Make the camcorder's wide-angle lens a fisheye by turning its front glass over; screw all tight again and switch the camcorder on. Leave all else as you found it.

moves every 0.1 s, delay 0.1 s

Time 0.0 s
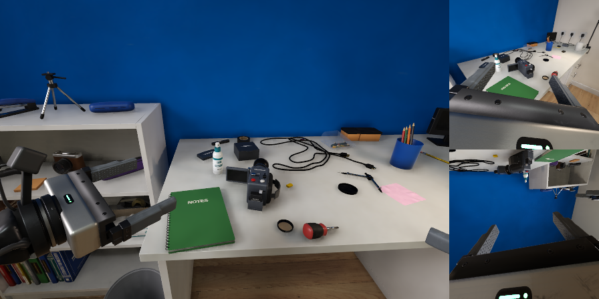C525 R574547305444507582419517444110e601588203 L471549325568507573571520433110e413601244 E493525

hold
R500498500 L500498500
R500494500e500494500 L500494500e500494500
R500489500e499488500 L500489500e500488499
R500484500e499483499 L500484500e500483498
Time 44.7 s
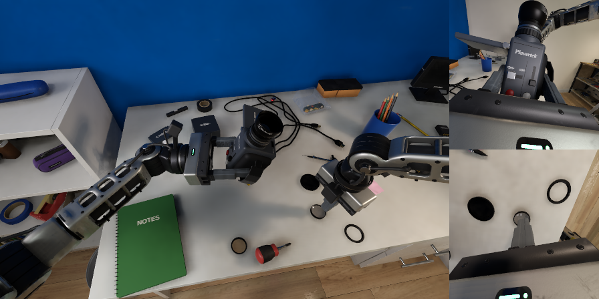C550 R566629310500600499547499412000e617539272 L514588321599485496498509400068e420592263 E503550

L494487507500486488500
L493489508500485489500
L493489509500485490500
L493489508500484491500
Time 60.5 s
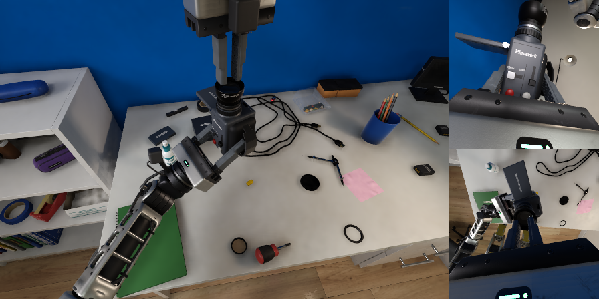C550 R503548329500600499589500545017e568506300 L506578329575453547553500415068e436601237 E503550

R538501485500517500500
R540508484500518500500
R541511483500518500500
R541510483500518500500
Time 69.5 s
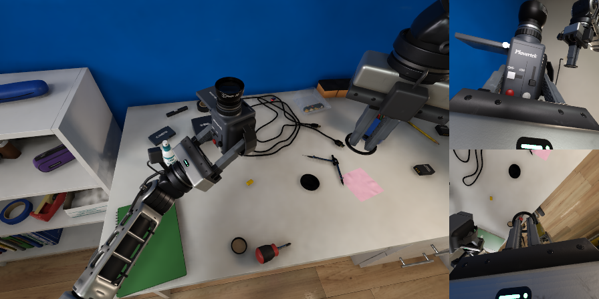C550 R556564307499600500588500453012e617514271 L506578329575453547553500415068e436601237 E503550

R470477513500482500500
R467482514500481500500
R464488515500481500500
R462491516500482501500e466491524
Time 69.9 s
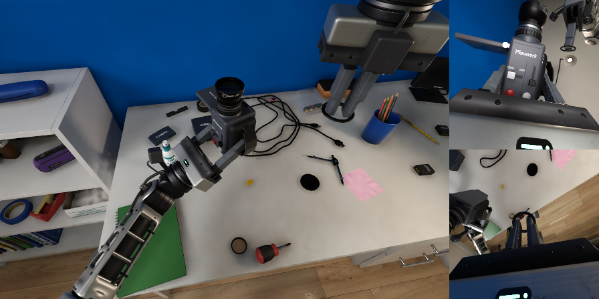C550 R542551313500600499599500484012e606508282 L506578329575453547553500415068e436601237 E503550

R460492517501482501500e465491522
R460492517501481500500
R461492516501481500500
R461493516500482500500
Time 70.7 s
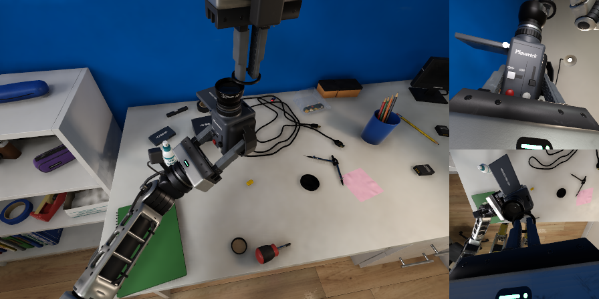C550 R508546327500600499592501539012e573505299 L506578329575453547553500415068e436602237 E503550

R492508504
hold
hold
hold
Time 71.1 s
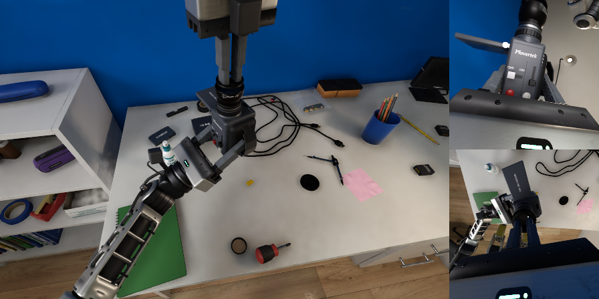C550 R503549329500600500589500545012e568506300 L506578329575453547553500415068e436602237 E503550

R500502500504500502500
R500504500507500504500
R500503500507500504500
R499502500506500503500
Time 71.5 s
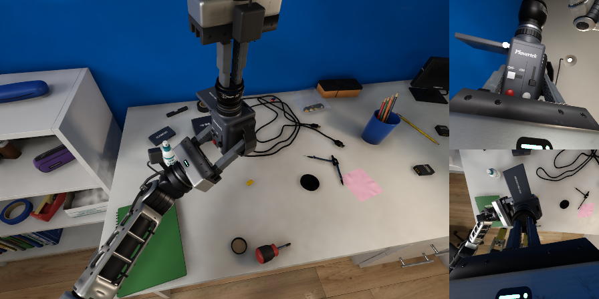C550 R503550329496600507589501545012e571507300 L506578329575453547553500415068e436601237 E503550

R499502500
R501502500501500500500
R501502499
R501502498498500499500
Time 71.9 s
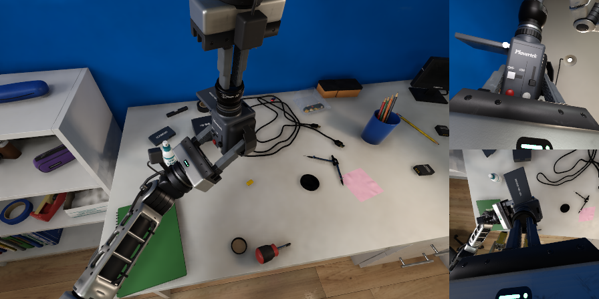C550 R503551329494599511589500545012e574507300 L506578329575453547553500415068e436601237 E503550

R500502498496500498500
R500502499495500497500
R500502500494500497500
R500502500494500497500
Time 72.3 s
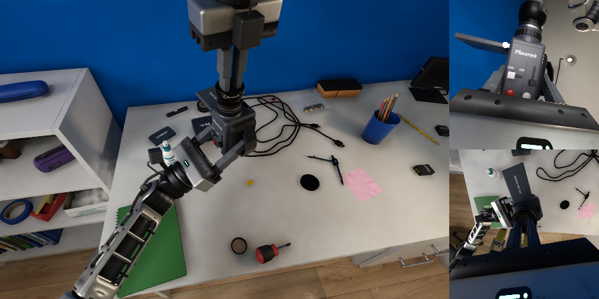C550 R503552329497600505589500545012e572507300 L506578329575453547553500415068e436601237 E503550

R500502500
R500501500499500500500
hold
hold
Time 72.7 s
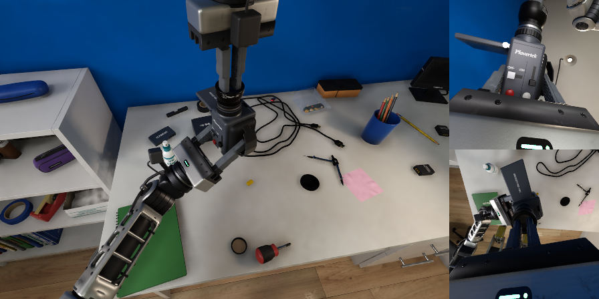C550 R503552329499600500589501545012e569508301 L506578329575453547553500415068e436602237 E503550

R500500500500502499500
R500500500500504499500
R500500500500508500500
R501500500500515500500e501495498
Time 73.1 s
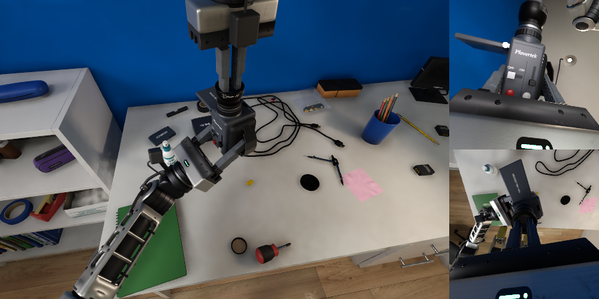C550 R503552329499600500591500541012e569508301 L506578329575453547553500415068e436602237 E503550

R501500499500530500500
R500500499500544500500
R500500500499550499500
R500500500499551499500
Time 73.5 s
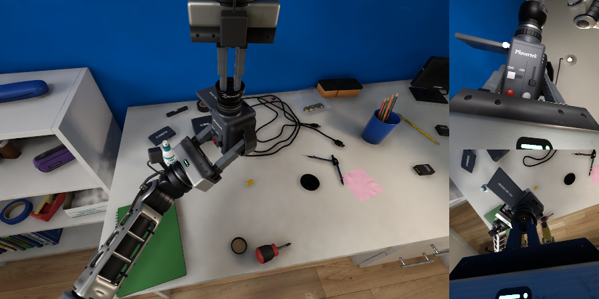C550 R503552329499600500600501500012e570506300 L506578329575453547553501415068e436601238 E503550

R500500500500551499500
R501500500500552500500e500490497
R501500500500552500500
R501500499500551499500
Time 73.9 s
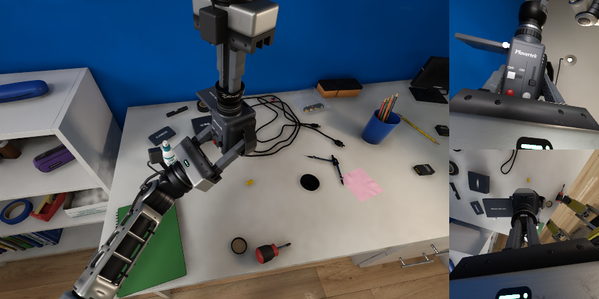C550 R503552329499600500563501422012e569503299 L506578329575453547553500415068e436602237 E503550

R500500500500551499500
R500500500500552499500
R500500500500552499500e497488495
R501500500500551499500
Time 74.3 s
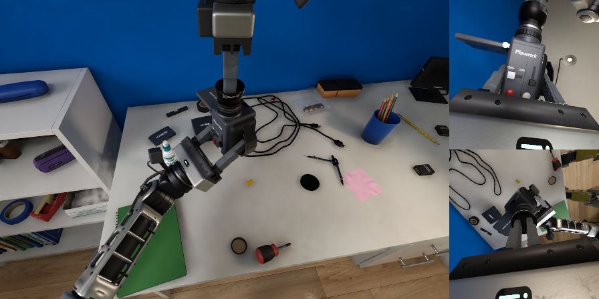C550 R503552329499600500489500401012e569500298 L506578329575453546553501415068e436601237 E503550

R501500499500551499500
R501500500500552499500
R500500500500552499500
R500500500500551499500
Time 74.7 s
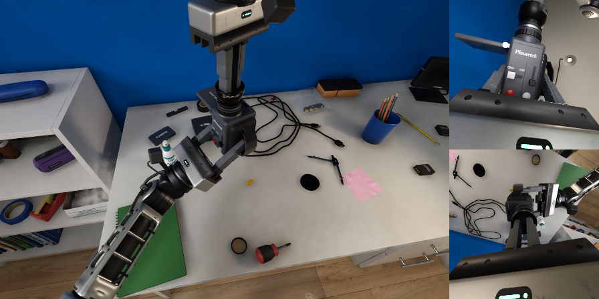C550 R503552329499600500428499430012e568495296 L506578329575453546553501415068e436602237 E503550

R501500499500551499500e495487494
R501500499500551499500
R500500499499551499500
R500500500499552499500
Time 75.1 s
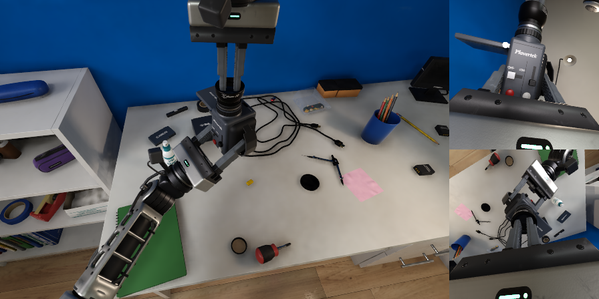C550 R503552329498600500401498511012e567490294 L506578329575453546553501415068e437602238 E503550

R500500499500552499500e492486492
R500500499500551499500
R500500499499551499500
R501500500499551499500
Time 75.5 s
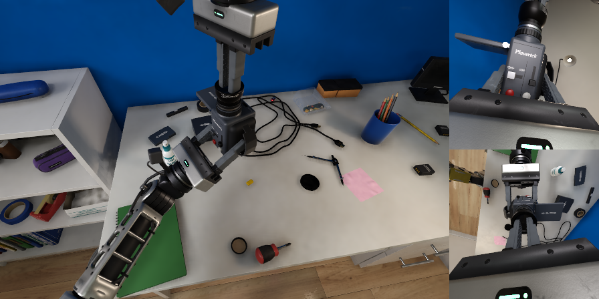C550 R503552329499600501438499579012e564485291 L506578329575453546553500415068e437602238 E503550

R501500499499551499500
R500500499499548499500
R500500499499530499500
hold
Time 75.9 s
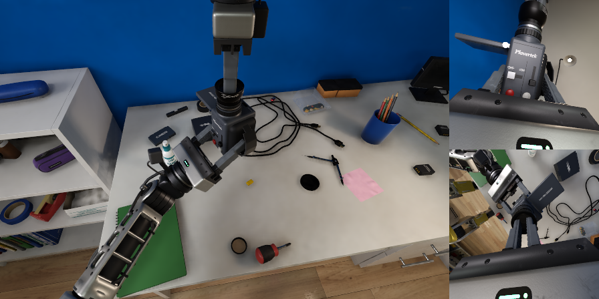C550 R503552329499600500506500600012e560480288 L506578329575453547553500415068e436602237 E503550

R500500499500501499500
hold
hold
R501500500499498500494
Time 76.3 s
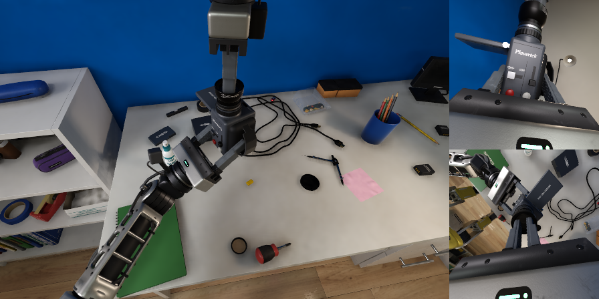C550 R503552329499600501509499600012e560480287 L506578329575453546553500415068e437602237 E503550

R501500500499495500494
R500500500500491499500
R500500500500485499495
R500500500500470500500
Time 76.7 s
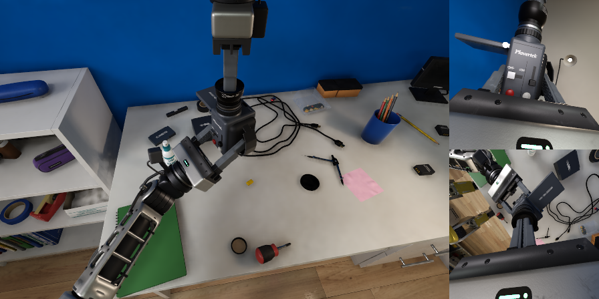C550 R503552329500600500498500600001e560480287 L506578329575453547553500415068e436602237 E503550

R500500500500455500500e507508506
R500500500501449500500
R500500500501447500500
R500501499500447500500
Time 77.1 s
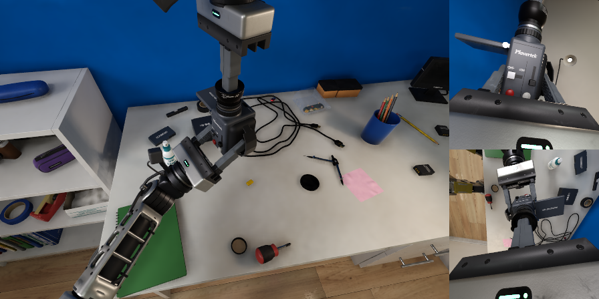C550 R503553329500600500436500577000e563484290 L506578329575453547553500415068e436601237 E503550

R500500500500447500500
R500500500500447500500
R500500500501447500500
R500500500501447500500e504509504
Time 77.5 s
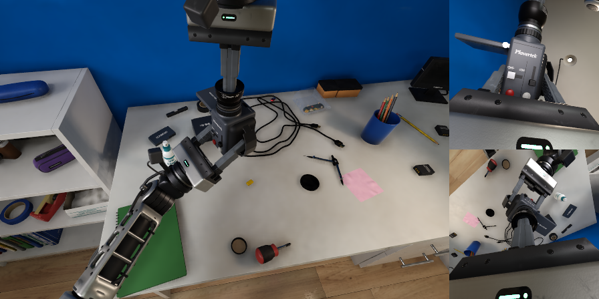C550 R503553329500600500400500506000e566490294 L506578329575453547553500415068e436601237 E503550

R500500499500447500500
R500500500500447500500
R501500500500447500500
R500500500501447500500
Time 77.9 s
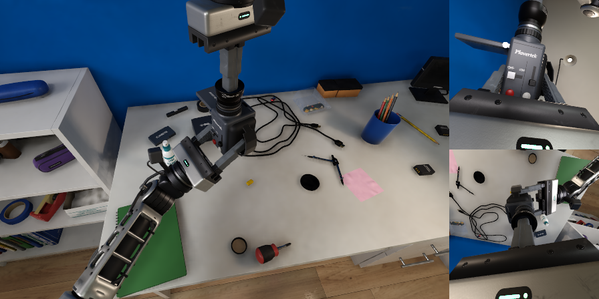C550 R503553329500600500427500432000e568494296 L506578329575453547553500415068e436602237 E503550

R500500500501447500500e502507503
R500500499500447500500
R500500499500447500500
R500500500500447500500
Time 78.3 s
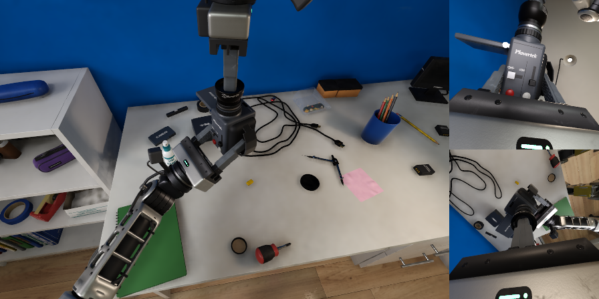C550 R503553329500600500499500400000e569498298 L506578329575453547553500415068e436602237 E503550

R500500500500447500500
R500500500500447500500
R500500500501447500500e500505502
R500500500501447500500
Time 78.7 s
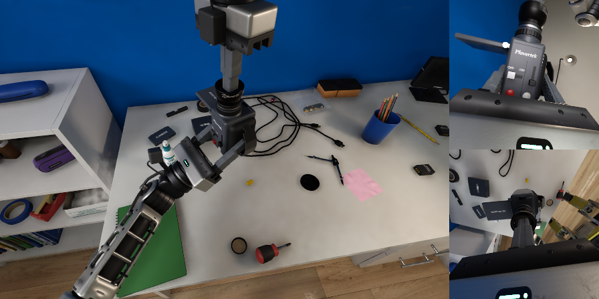C550 R503553329499600500572500431000e569503299 L506578329575453547553500415068e436601237 E503550

R500500500501447500500
R500500499500447500500
R500500499500450500500
R500500500500469500500
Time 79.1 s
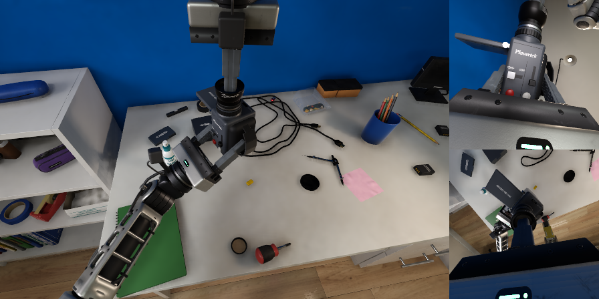C550 R503553329499600500600501504000e570506300 L506578329575453547553500415068e436601237 E503550

hold
hold
hold
R500499500500502500518
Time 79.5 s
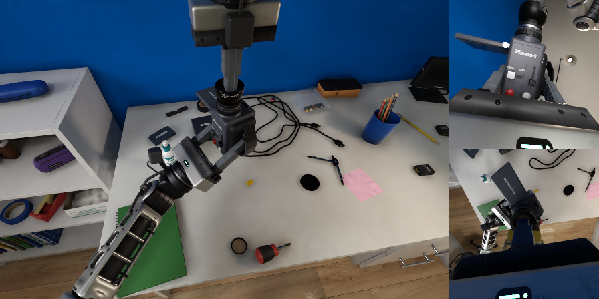C550 R503553329499600500598501522000e569507301 L506578329575453547553500415068e436601237 E503550

R500499500500504500500
R500500500500508499500
R500500500500515499500
R500500500500531499500
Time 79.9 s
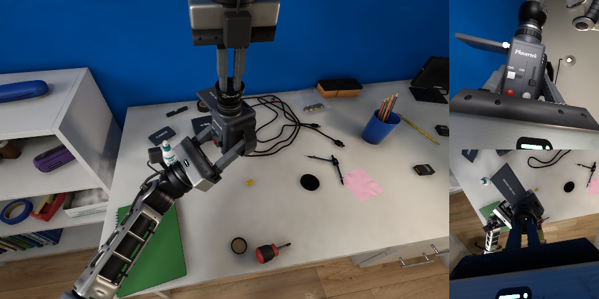C550 R503553329499600500599501513012e569507300 L506578329575453546552500415068e436601238 E503550

R501500499500546500500e501491497
R501500499500553500500
R501500499499554499500
R500500500499553499500
